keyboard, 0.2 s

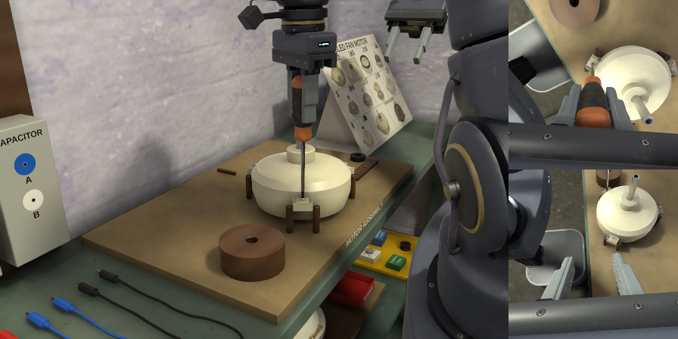R 288 128 913, -40 71 -58, -83 -1 56, 46. L 69 177 687, 0 100 0, -42 0 91, 29. Base. Camera 405, -1 37 93, 100 3 0

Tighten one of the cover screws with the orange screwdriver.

L> w1 e22 x28
